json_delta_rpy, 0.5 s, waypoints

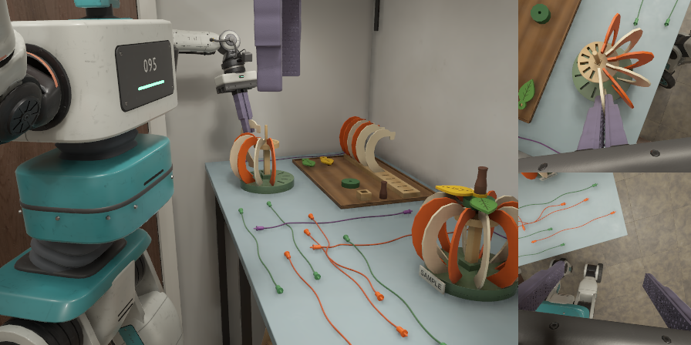R 397 -192 403, 0 0 -100, 0 -100 0, 128. L 165 602 156, 26 -18 -95, -59 -81 0, 3. Base. Camera 487 -731 459, -20 93 -30, 98 21 -2

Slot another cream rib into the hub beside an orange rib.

{"right": {"position": {"x": 0.0, "y": 0.7, "z": 0.2}}, "left": {"position": {"x": 3.9, "y": 0.8, "z": -4.0}, "rotation": {"roll": 0.0, "pitch": 0.0, "yaw": 0.1}, "grip": 0.00}, "base": {"forward": -0.1, "left": 0.1, "turn_left": 0.0}}
